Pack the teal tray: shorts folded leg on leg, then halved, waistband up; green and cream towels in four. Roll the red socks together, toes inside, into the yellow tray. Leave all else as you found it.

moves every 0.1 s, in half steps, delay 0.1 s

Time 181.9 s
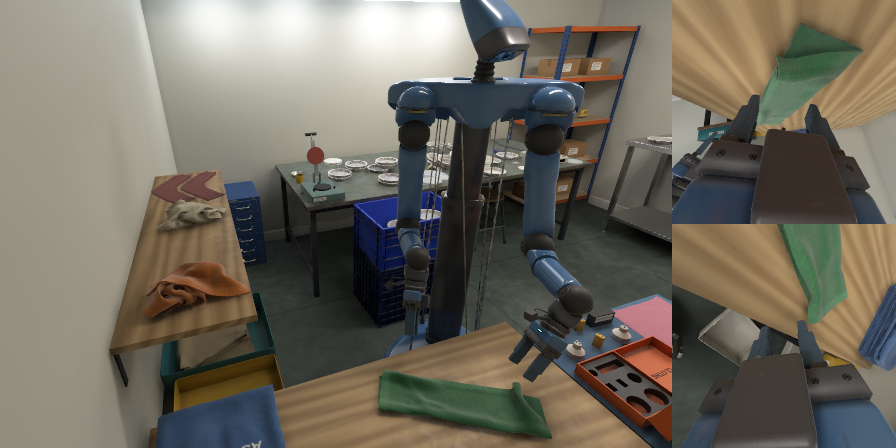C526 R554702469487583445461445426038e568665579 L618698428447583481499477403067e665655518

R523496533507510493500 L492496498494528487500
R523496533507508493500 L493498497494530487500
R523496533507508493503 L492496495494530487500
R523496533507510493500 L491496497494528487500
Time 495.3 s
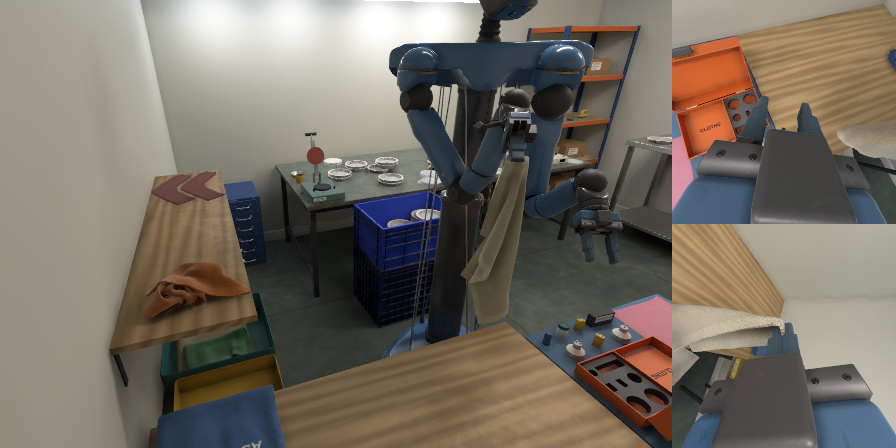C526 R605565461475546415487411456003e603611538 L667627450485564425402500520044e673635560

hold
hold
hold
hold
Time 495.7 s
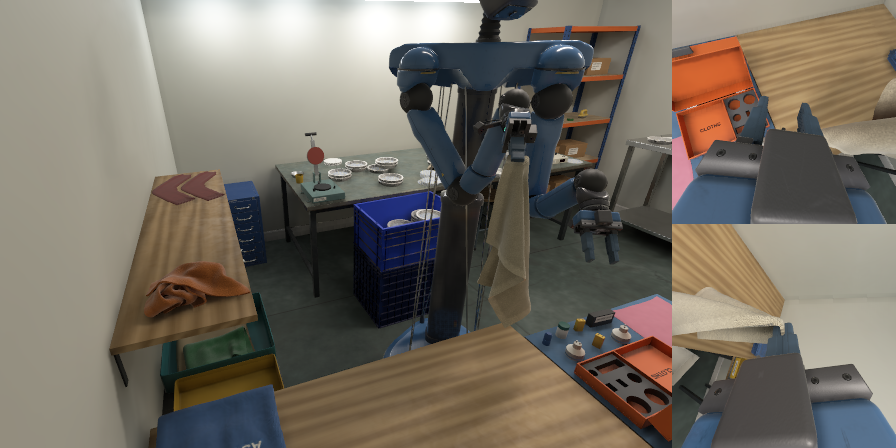C526 R605565461475546415487411456003e603611538 L667627450485564425402500520044e673635560

hold
hold
hold
hold
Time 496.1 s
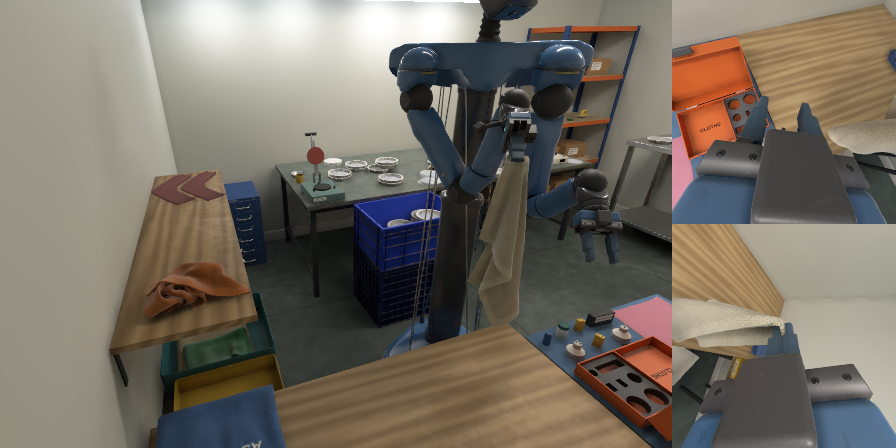C526 R605565461475546415487411456003e603611538 L667627450485564425402500520044e673635560

hold
hold
hold
hold
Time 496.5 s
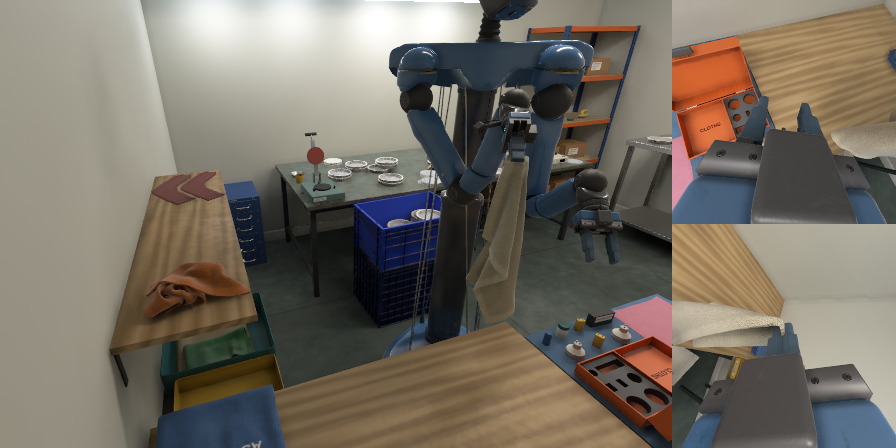C526 R605565461475546415487411456003e603611538 L667627450485564425402500520044e673635560

hold
hold
hold
hold
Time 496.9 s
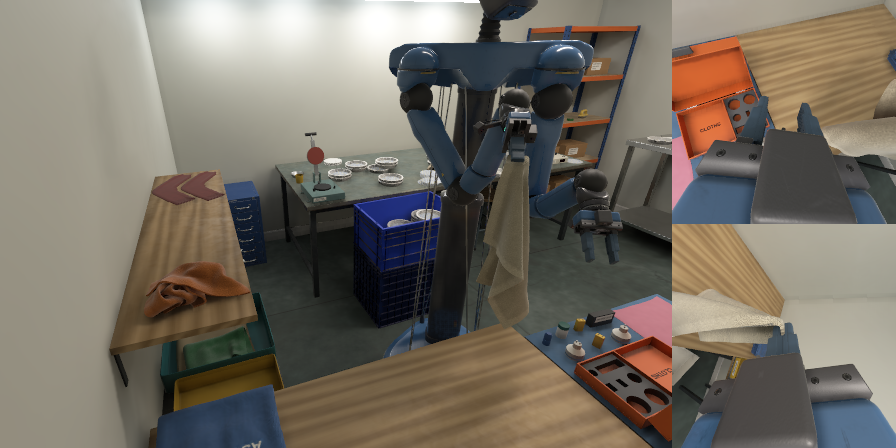C526 R605565461475546415487411456003e603611538 L667627450485564425402500520044e673635560

hold
hold
hold
hold
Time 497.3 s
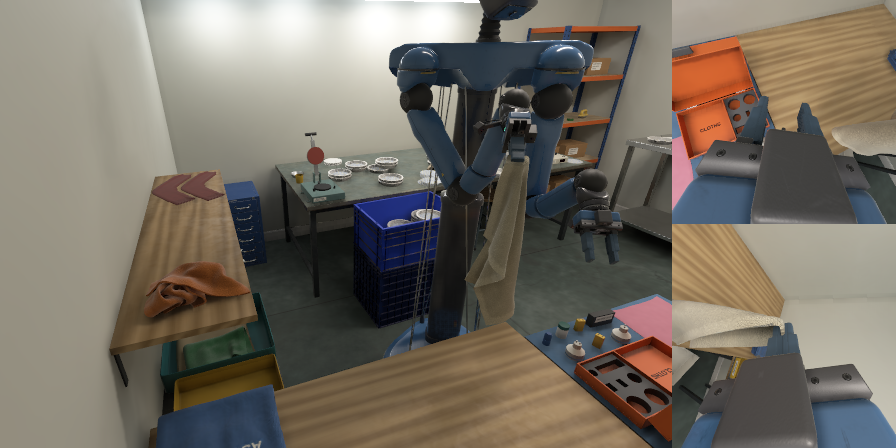C526 R605565461475546415487411456003e603611538 L667627450485564425402500520044e673635560

hold
hold
hold
hold
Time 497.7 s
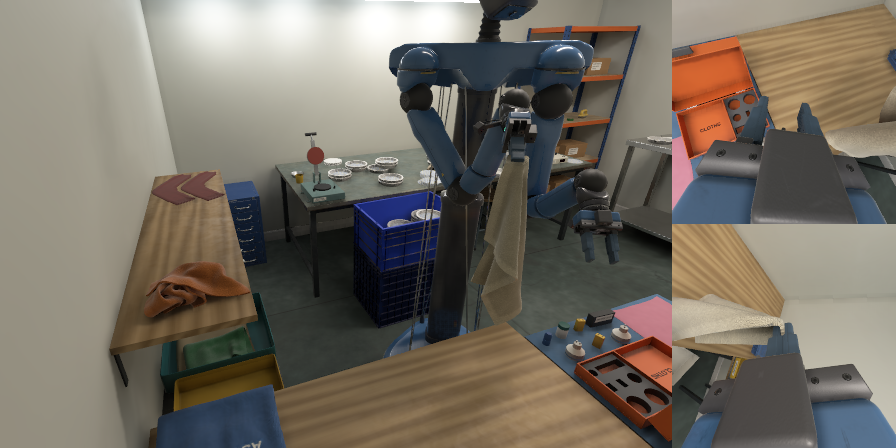C526 R605565461475546415487411456003e603611538 L667627450485564425402500520044e673635560

hold
hold
hold
hold
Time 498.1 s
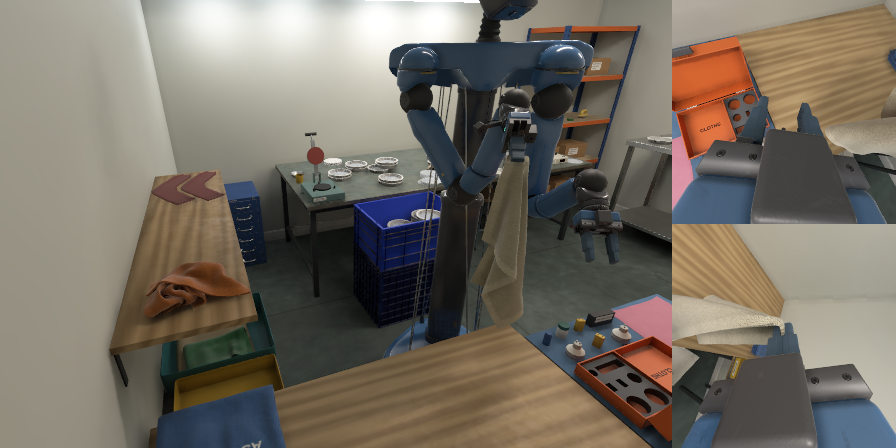C526 R605565461475546415487411456003e603611538 L667627450485564425402500520044e673635560

hold
hold
hold
hold
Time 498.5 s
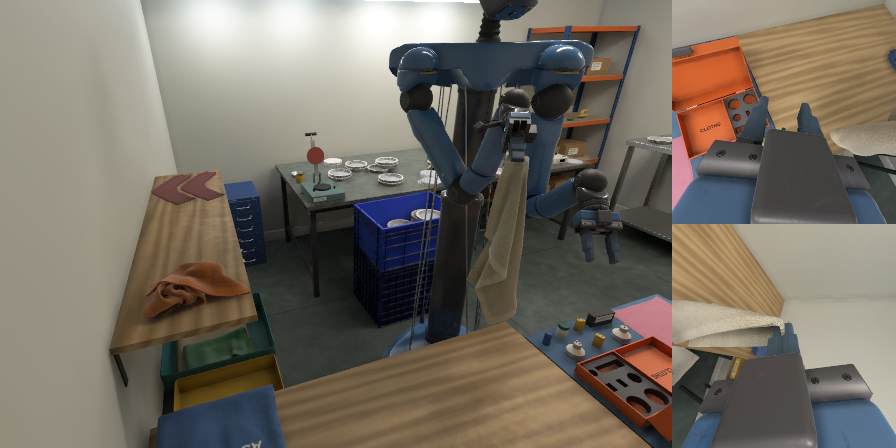C526 R605565461475546415487411456003e603611538 L667627450485564425402500520044e673635560

hold
hold
hold
hold
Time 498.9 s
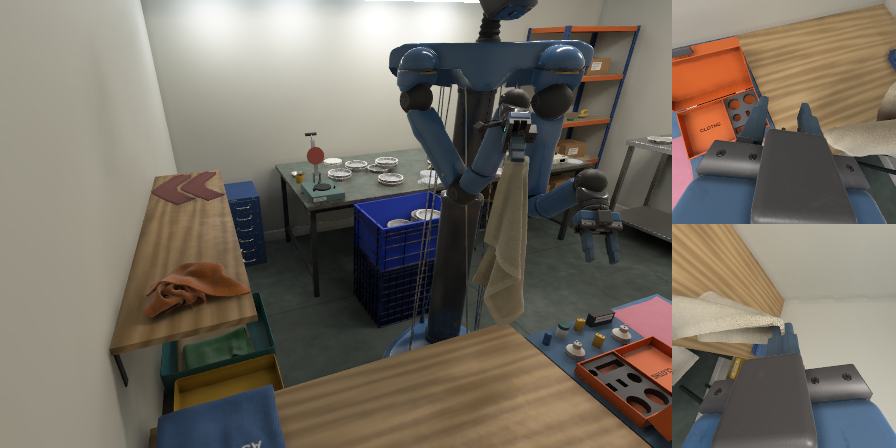C526 R605565461475546415487411456003e603611538 L667627450485564425402500520044e673635560

hold
hold
hold
hold
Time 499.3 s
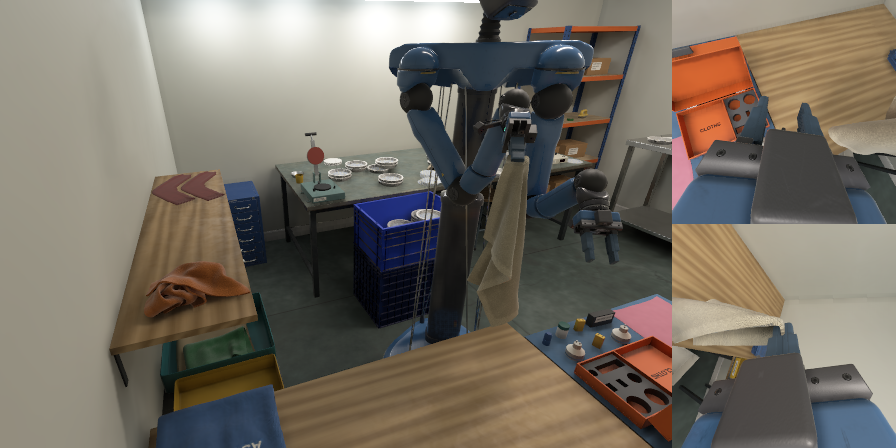C526 R605565461475546415487411456003e603611538 L667627450485564425402500520044e673635560

hold
hold
hold
hold
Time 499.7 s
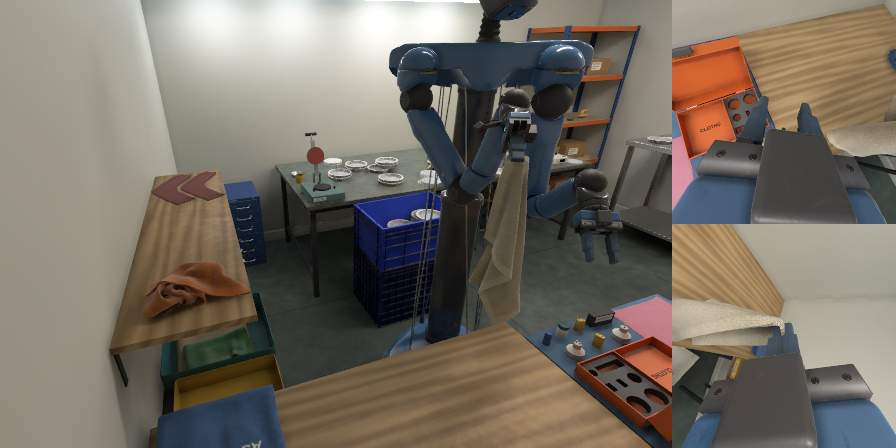C526 R605565461475546415487411456003e603611538 L667627450485564425402500520044e673635560

hold
hold
hold
hold
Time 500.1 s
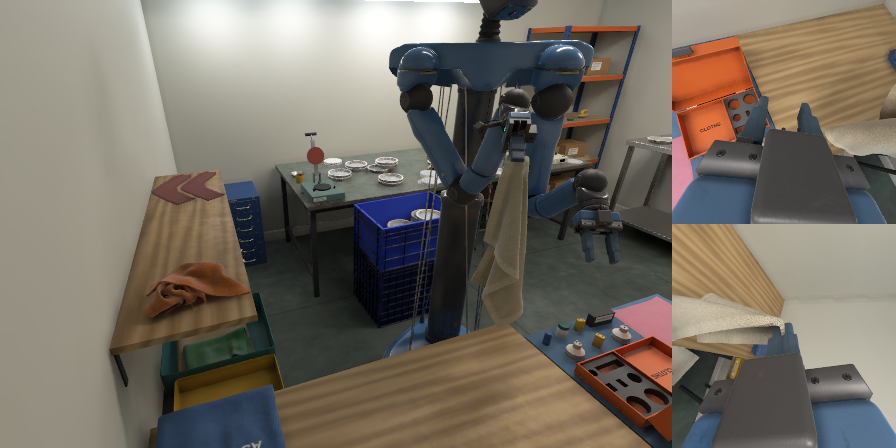C526 R605565461475546415487411456003e603611538 L667627450485564425402500520044e673635560

hold
hold
hold
hold
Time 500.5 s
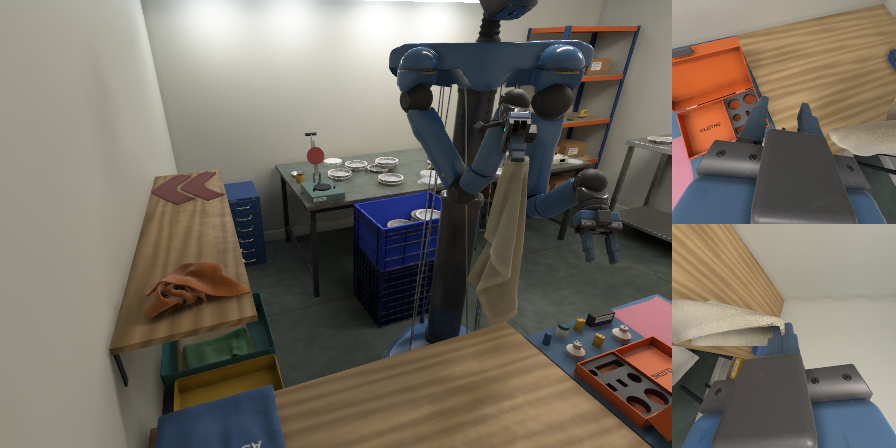C526 R605565461475546415487411456003e603611538 L667627450485564425402500520044e673635560

hold
hold
hold
hold
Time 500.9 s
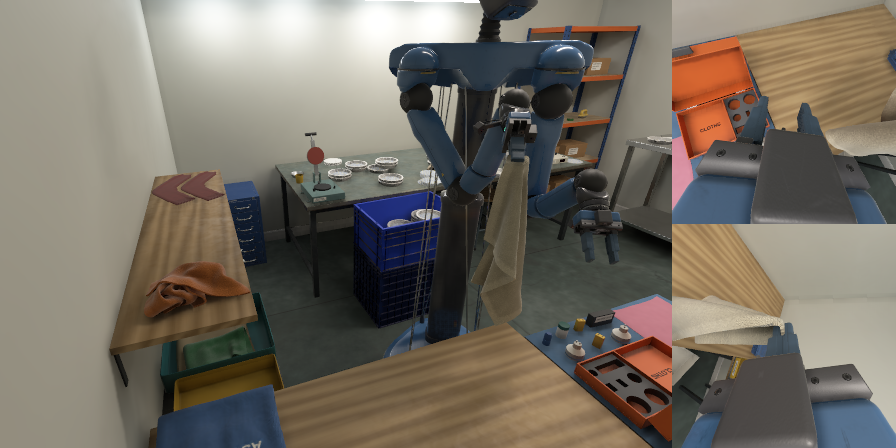C526 R605565461475546415487411456003e603611538 L667627450485564425402500520044e673635560

hold
hold
hold
hold
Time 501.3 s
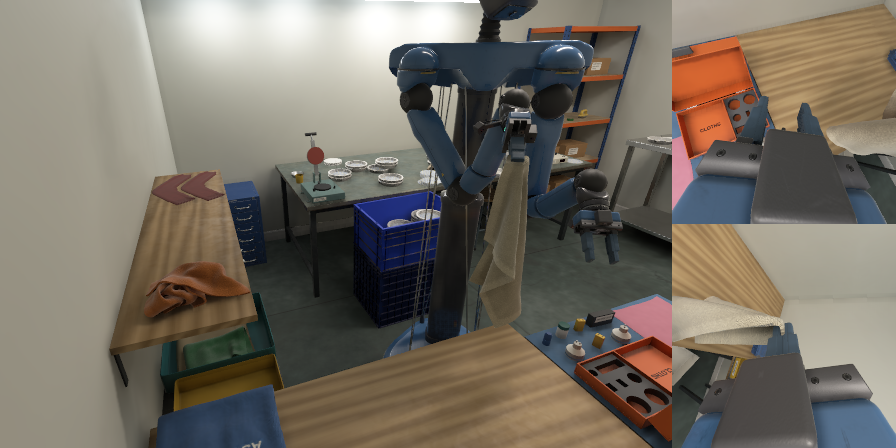C526 R605565461475546415487411456003e603611538 L667627450485564425402500520044e673635560

hold
hold
hold
hold
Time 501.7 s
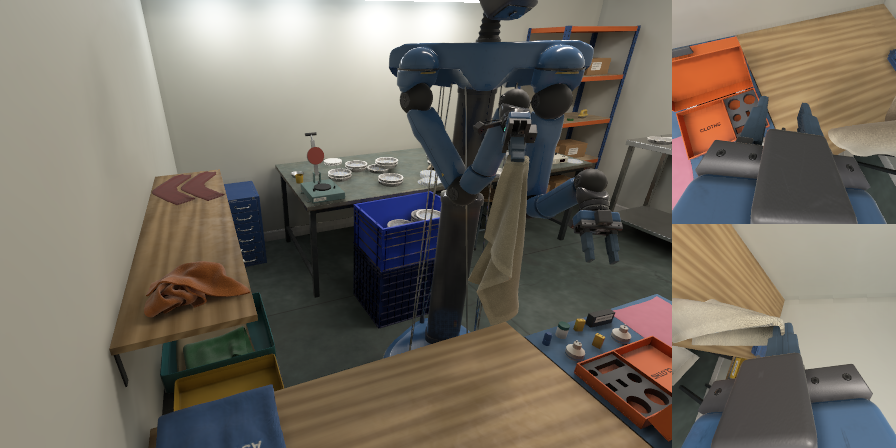C526 R605565461475546415487411456003e603611538 L667627450485564425402500520044e673635560

hold
hold
hold
hold
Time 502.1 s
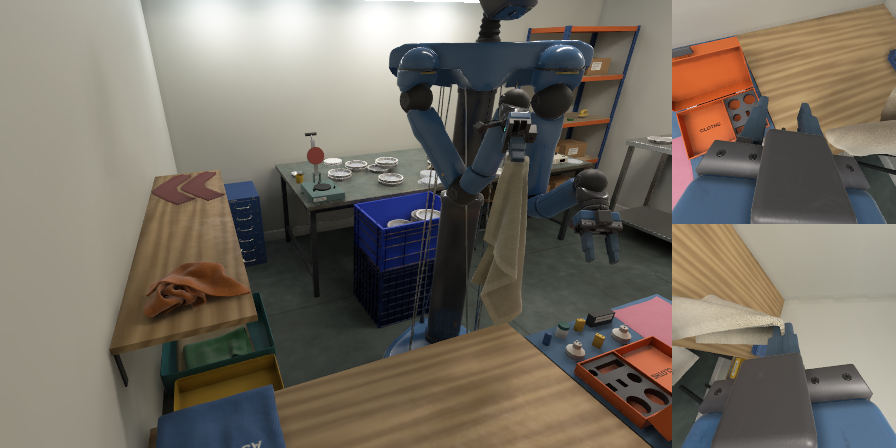C526 R605565461475546415487411456003e603611538 L667627450485564425402500520044e673635560

hold
hold
hold
hold
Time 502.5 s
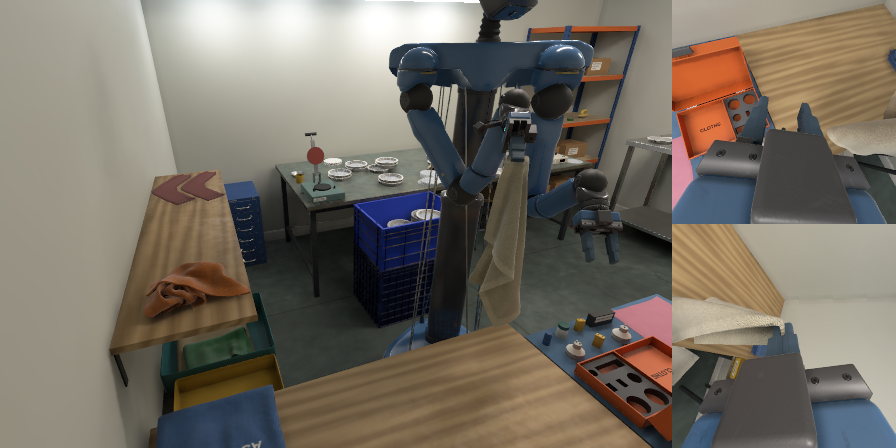C526 R605565461475546415487411456003e603611538 L667627450485564425402500520044e673635560

hold
hold
hold
hold
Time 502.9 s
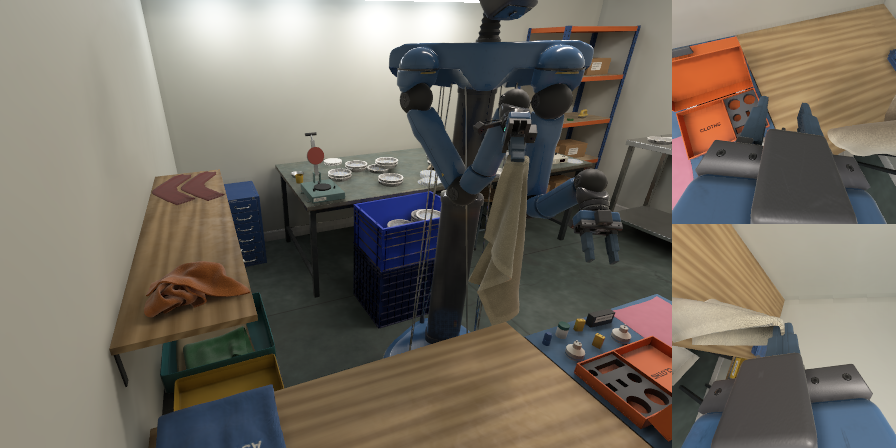C526 R605565461475546415487411456003e603611538 L667627450485564425402500520044e673635560

hold
hold
hold
hold
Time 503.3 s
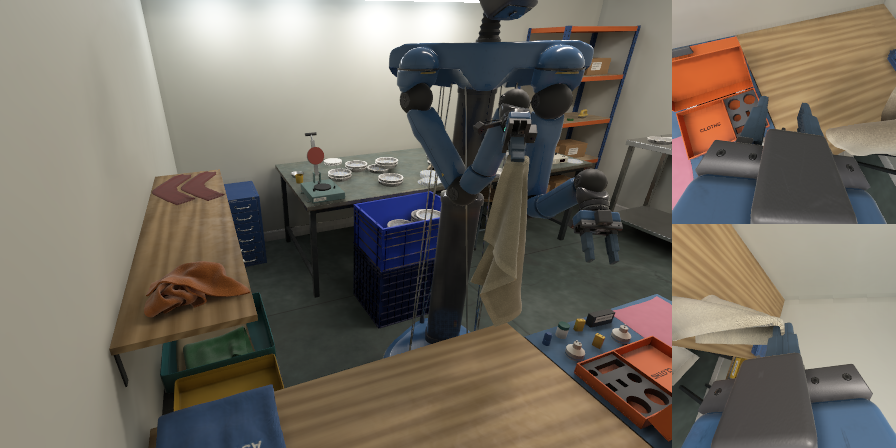C526 R605565461475546415487411456003e603611538 L667627450485564425402500520044e673635560

hold
hold
hold
hold
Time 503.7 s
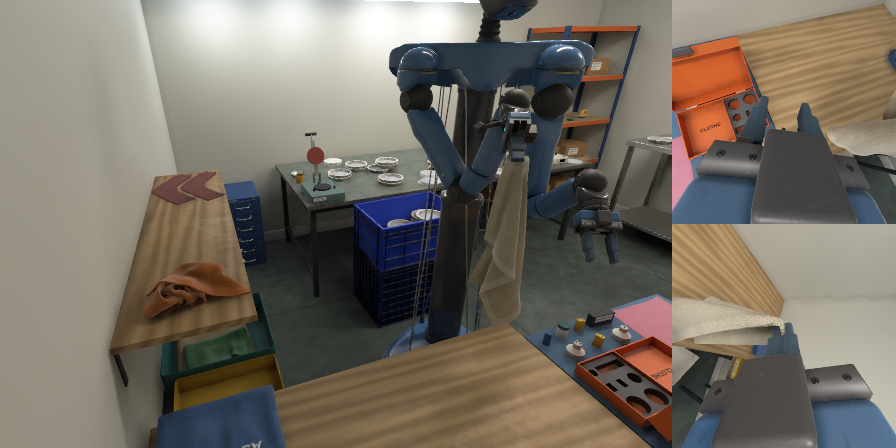C526 R605565461475546415487411456003e603611538 L667627450485564425402500520044e673635560

hold
hold
hold
hold
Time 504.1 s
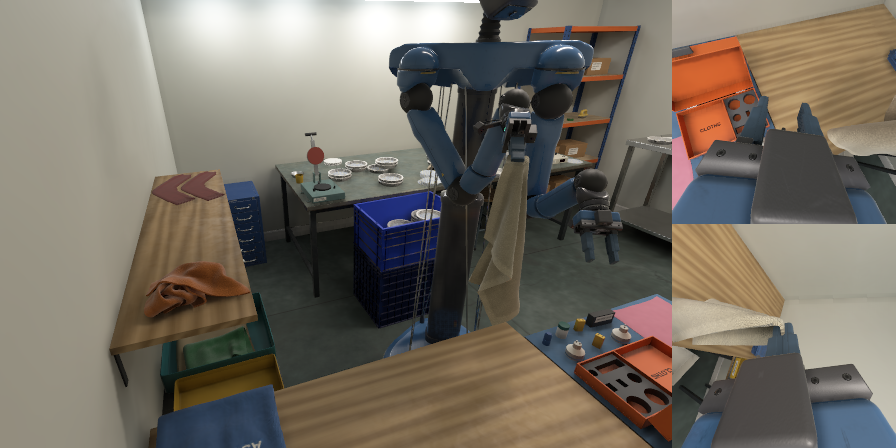C526 R605565461475546415487411456003e603611538 L667627450485564425402500520044e673635560

hold
hold
hold
hold
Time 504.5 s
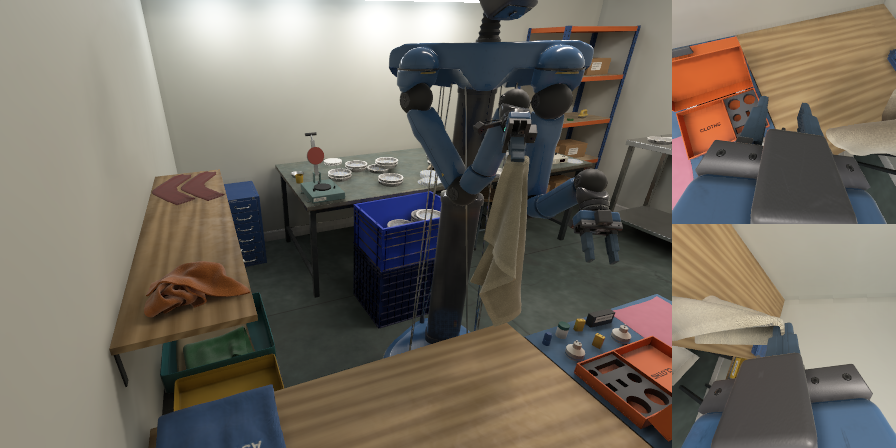C526 R605565461475546415487411456003e603611538 L667627450485564425402500520044e673635560

hold
hold
hold
hold
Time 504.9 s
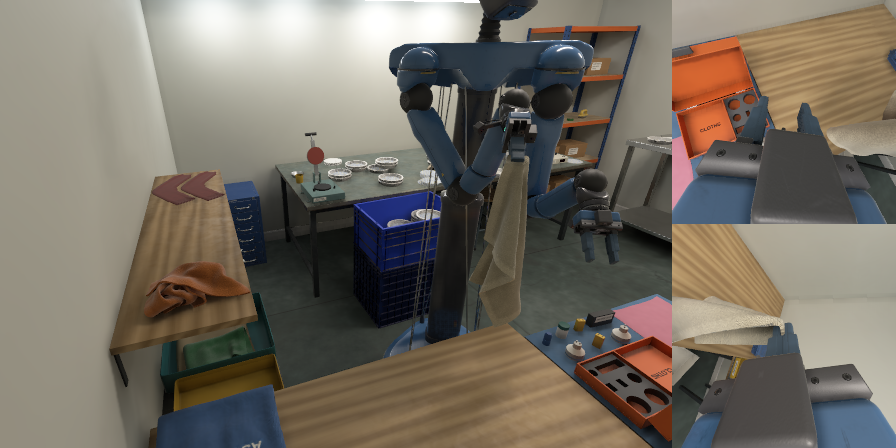C526 R605565461475546415487411456003e603611538 L667627450485564425402500520044e673635560

hold
hold
hold
hold
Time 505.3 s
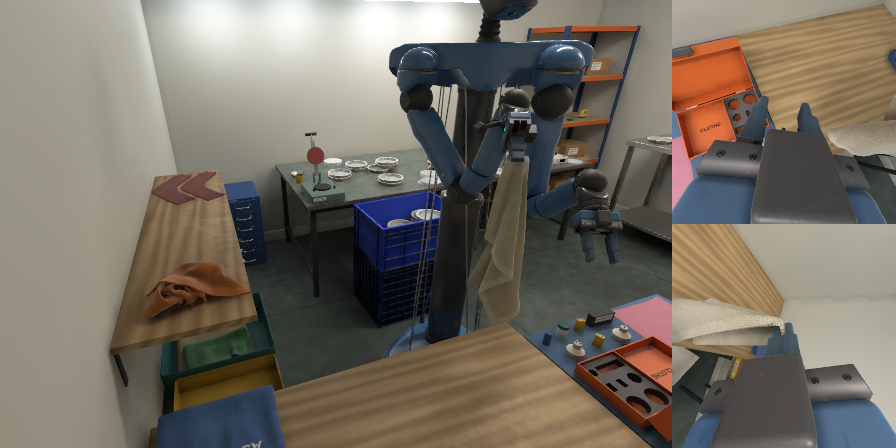C526 R605565461475546415487411456003e603611538 L667627450485564425402500520044e673635560

hold
hold
hold
R492500488500502500500 L495504508500500500503
